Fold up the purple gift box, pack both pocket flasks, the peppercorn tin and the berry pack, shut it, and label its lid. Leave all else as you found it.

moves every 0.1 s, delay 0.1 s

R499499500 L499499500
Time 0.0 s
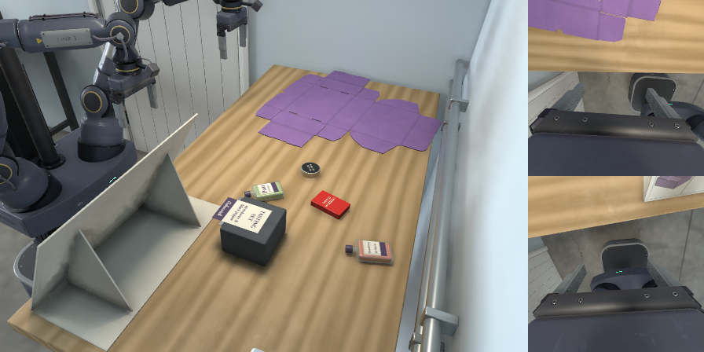C539 R417639483500600500454500411110e341580464 L477625563500600500454500411110e402588568

R499497500 L499497500
R499492499e500493500 L499491499e500493500
R498486499e500484500 L498485499e499484500
R498479499e500479500 L498479500e500479500
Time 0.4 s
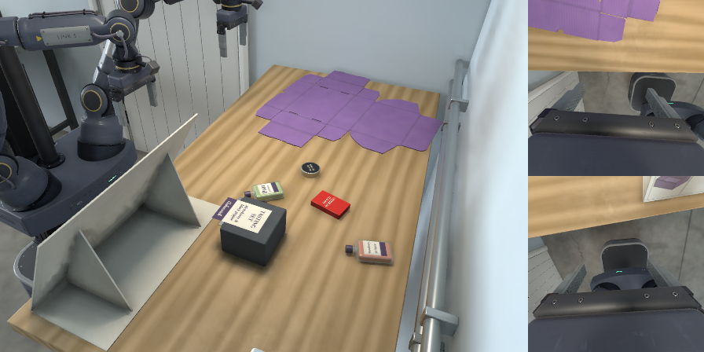C539 R417636483500600500454500411110e341577464 L477621563500600500454500411110e402584568

R499475500e501480500 L499474500e502480499
R499473500e501480500 L499473499e503481499
R499476500e500480500 L499476499e501480499
R499480499e500480500 L498479500e500480500
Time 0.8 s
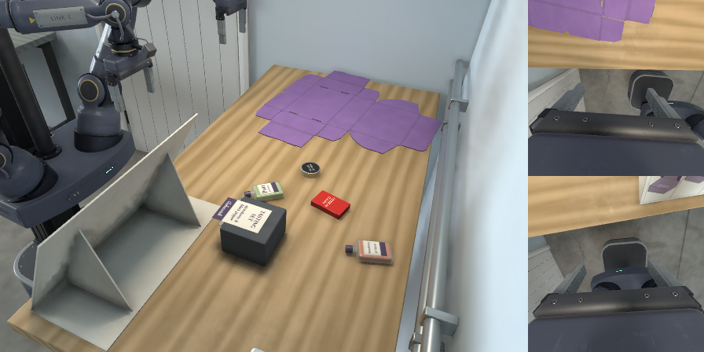C539 R417625484500600500454500411110e341568464 L477610563500600500454500411110e403576567

R499480499e500480500 L499479500e500480500
R498479500e500480500 L499479500e501480500
R498480500e500479500 L499480499e500479500
R499480499e500479500 L498479499e500479500
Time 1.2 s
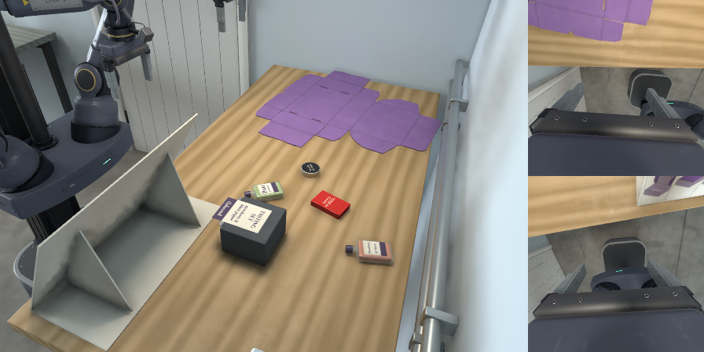C539 R417616484500600500454500411110e341558464 L477601563500600500454500411110e403566567

R499479499e501480500 L498478499e500480500
R499480500e501480500 L499480500e500480500
R499484500e500479500 L499484500e498478501
R499492499e500487500 L498491499e498486501
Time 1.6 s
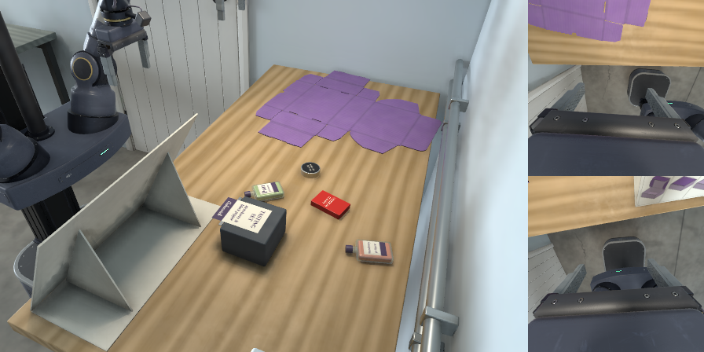C539 R417608484500600500454500411110e341549464 L477593563500600500454500411110e402557568

L498497499
hold
hold
hold
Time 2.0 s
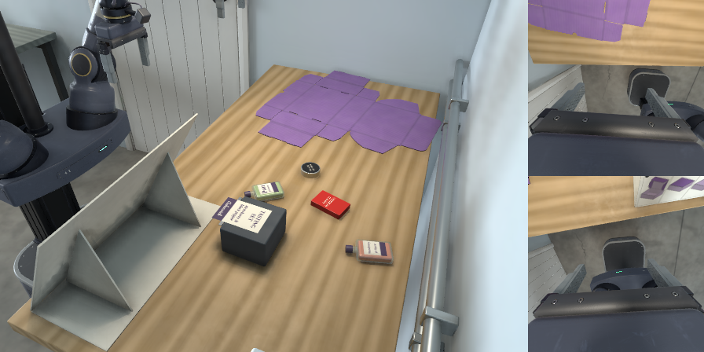C539 R417608483500600500454500411110e341548464 L477593563500600500454500411110e402556568

R514516497500503500460 L501517483500502500460
R530533494500505500460 L505537467500504500460
R537540493500506500460 L507546461500505500460
R536539493500506499500 L505544461500505499460
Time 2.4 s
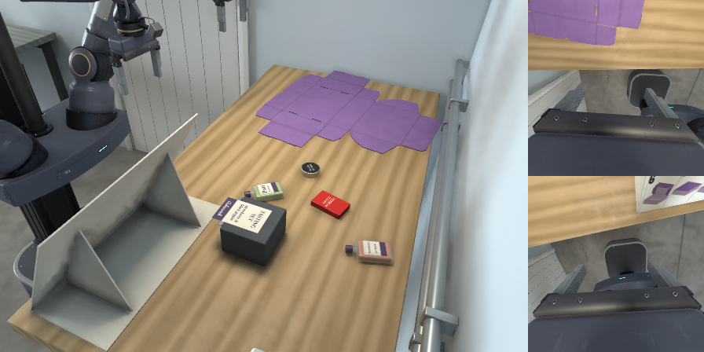C539 R428619481499600500449499414097e352552467 L479606552499600500450500414090e403556566

R536539493500506499460 L504543460500505499460
R535538494501506499460 L505543462500505499460
R536539494500507499460 L506544462500505500460
R533536494500506499460 L505543462500505500460
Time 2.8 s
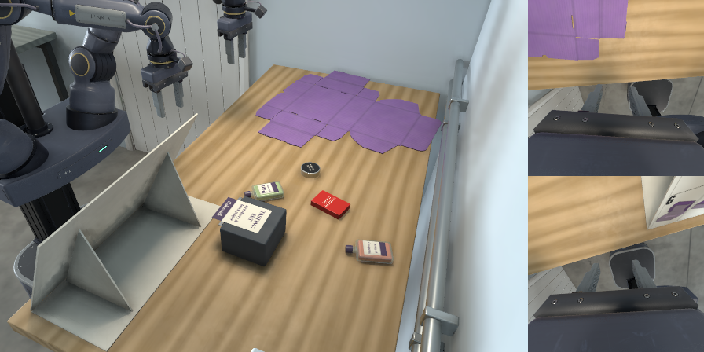C539 R444637478499600500440499420043e368562470 L482626535500600501443500418032e409559561

R520522496500503499460 L505543461500505499468
R506506498500501498472 L504539464499505499500
L502524478
L500507493500501500500
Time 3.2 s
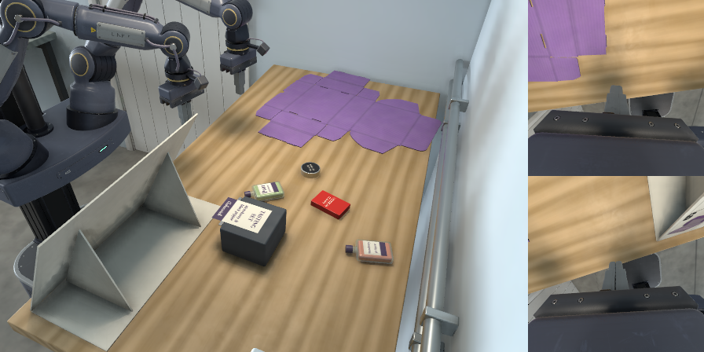C539 R450643477500600500438500422000e373566470 L484643521500600500438500422000e416563555

R498499500500500500500
hold
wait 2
R498498499 L498498500
L498497500
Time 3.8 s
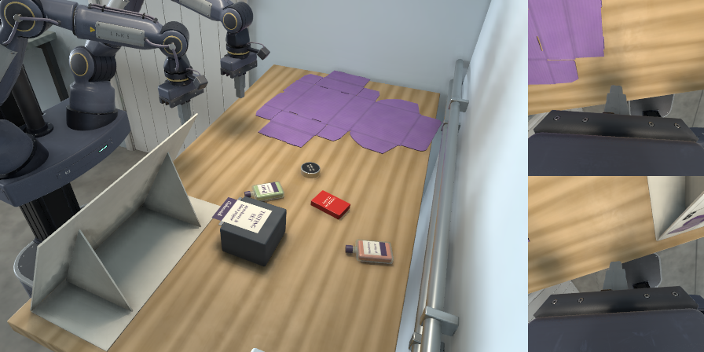C539 R449643477500600500438500422000e373566470 L484643521500600500438500422000e416563555

hold
hold
hold
B501502500
B502509501
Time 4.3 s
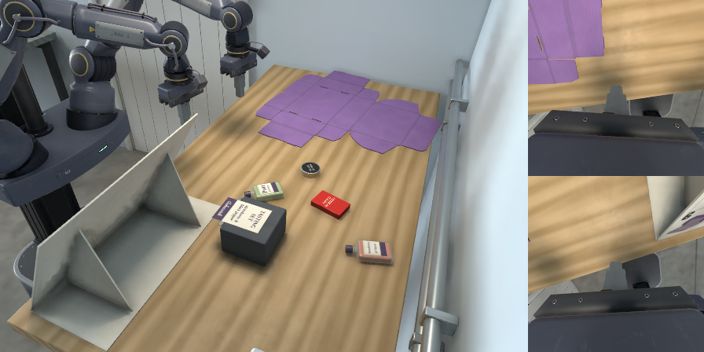C539 R449642477500600500438500422000e373566470 L484642521500600500438500422000e416563555

R499499500 B504519503
B507528504
B510537506
B511544507
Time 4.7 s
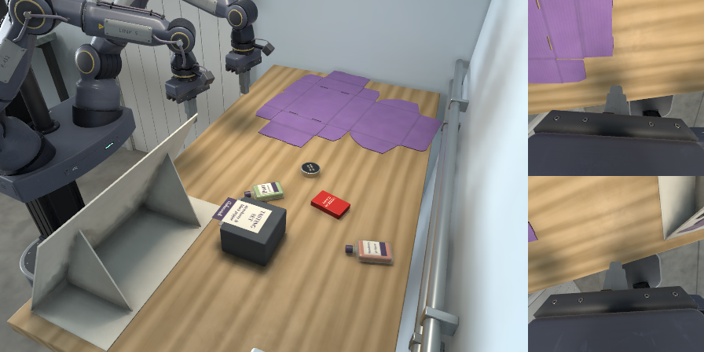C539 R458642488500600500439500421000e382566480 L492642532500600501439501421000e424563565

B513551507
B515557508
B515560509
B515563510
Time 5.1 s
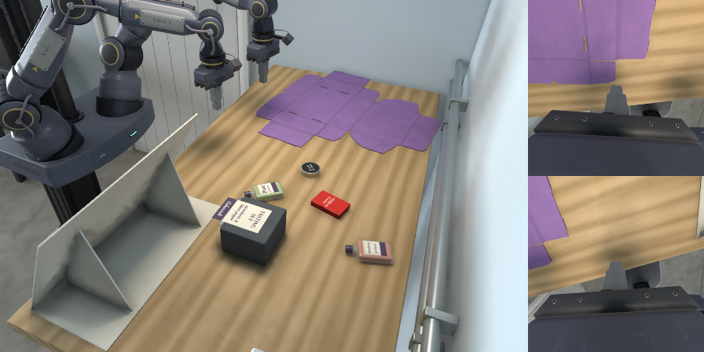C539 R473642507500600500441500419000e399566500 L506642552500600500440500420000e439563587

B516564510
B516565509
B516564509
B515559509
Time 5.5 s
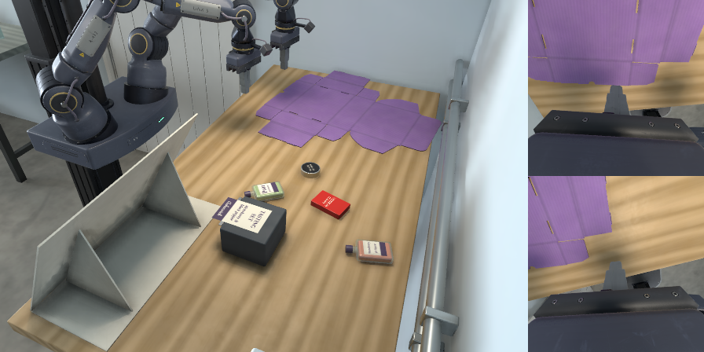C539 R492642534500600500443500418000e418566524 L524643579500600500443500418000e456563612

B514555508
B512548507
B511542506
B509533505
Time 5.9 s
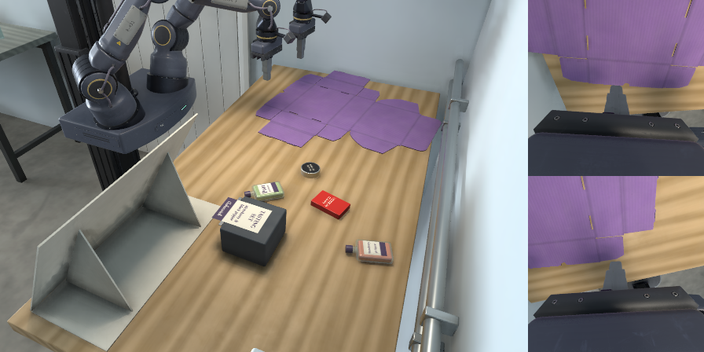C539 R507642556500600500445500416000e433566543 L538642602500600500445500417000e469563632

B506524504
B503515502
hold
hold
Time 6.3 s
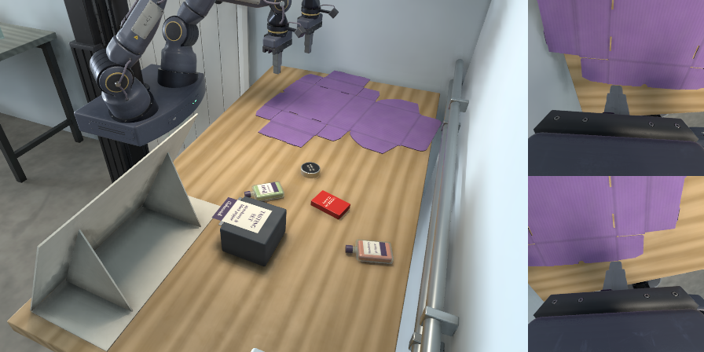C539 R513642565500600500446500416000e437566550 L543642611500600500446500416000e473563638

hold
hold
R499502501 L499502501
R499516501 L499516501
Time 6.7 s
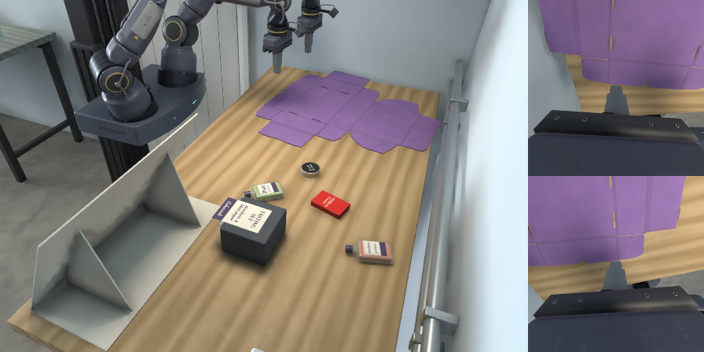C539 R513642564500600500446500416000e438566550 L543642611500600500446500416000e473563638

R500531502 L500531502
R501538503 L500538503
R500538504 L500538503
R500537504 L499537503
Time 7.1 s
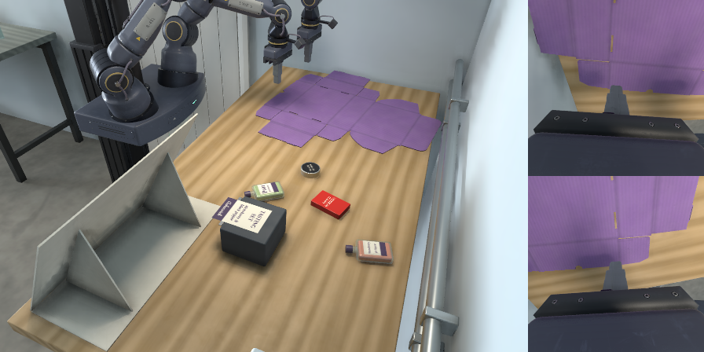C539 R514658566500600500446500416000e442570552 L544658612500600500446500416000e477567638

R500537503 L499536503
R499532502 L500531502
R499525500 L499525501
R499518499 L498518499
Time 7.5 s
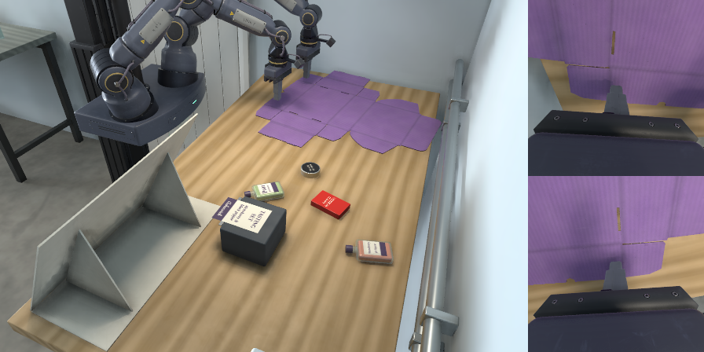C539 R514671567500600500446500416000e446576553 L544672613500600500446500416000e482572637

R499512499 L499511499
R499505500500500500500 L499505499
hold
R499502500
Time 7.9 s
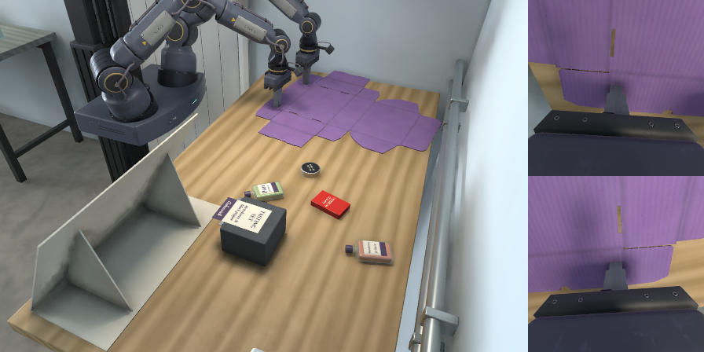C539 R514676567500600500446500416000e447577554 L544676613500600500446500416000e483573637

hold
R497502498 L497502498
R487502486500498500500 L484502488500498500500
R476501473500496500500 L469502476499495500500
R470501466500495500500 L462502470499495500500
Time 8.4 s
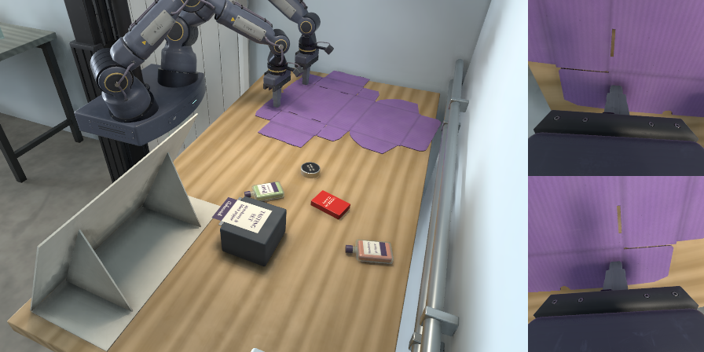C539 R511676563501600500448500415000e445573550 L540676610501600500448501415000e480570635

R470501466500495501500 L462502471500495501500
R471502467500495501500 L462502471500495501500
R505500507500501500500 L501500500500500500514
L500499500500500499505
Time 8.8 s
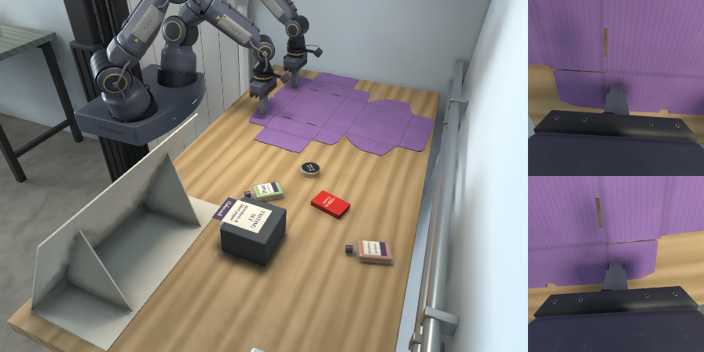C539 R500676551500600501453501412000e441568544 L532676604501600500451500413000e478568633

hold
hold
hold
hold
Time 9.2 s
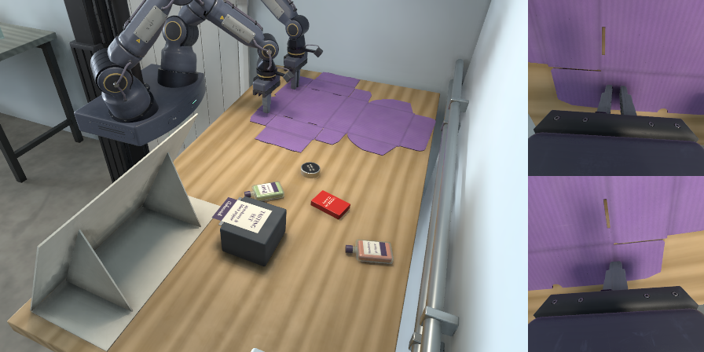C539 R504676556500600500451500413000e442570546 L532676603501600500451500413000e478567634

R500498501 L500498501
R500493501 L500492501
R499486498 L501486503
R493485485499500500500 L508485517501500500500
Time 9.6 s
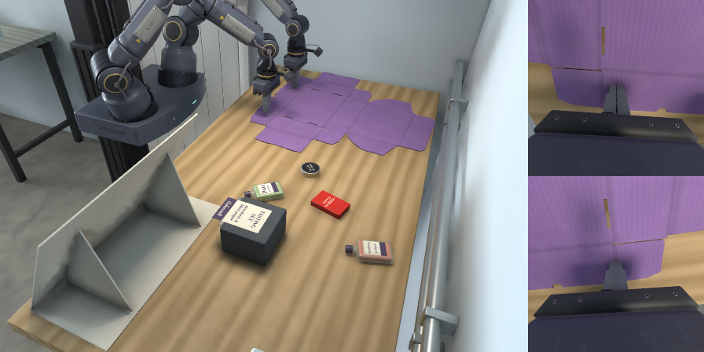C539 R504674556500600500451501413000e441568546 L532674604501600500451500413000e477566634

R487488472498499501500 L517488533502499500500
R485493466498499501500 L522493540502499499500
R484498464498500501500 L523498542502499499500
R484502464498500501500 L522502542502499500500
